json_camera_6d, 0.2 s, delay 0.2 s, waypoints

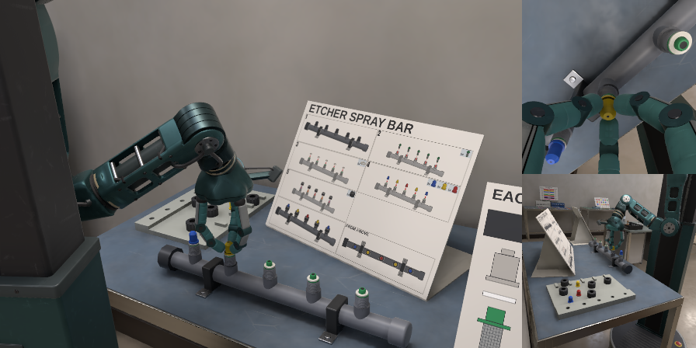R -57 122 933, 6 93 37, -31 37 -88, 13, tips 0 -15 152, 12 7 152, -13 8 153. Base. Camera 556, -6 -93 -37
{"arm": {"position": [-0.057, 0.122, 0.933], "rotation": [0.949, 0.062, -0.309, -0.310, 0.366, -0.878], "gripper": 0.013, "thumb": [0.000, -0.015, 0.152], "index": [0.012, 0.007, 0.152], "middle": [-0.013, 0.008, 0.153]}, "base": [0.000, 0.000, 0.000]}

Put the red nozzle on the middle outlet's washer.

{"arm": {"position": [-0.061, 0.090, 0.944], "rotation": [0.953, 0.056, -0.297, -0.296, 0.365, -0.882], "gripper": 0.021, "thumb": [0.000, -0.018, 0.152], "index": [0.016, 0.009, 0.152], "middle": [-0.017, 0.009, 0.152]}, "base": [0.000, 0.000, 0.000]}
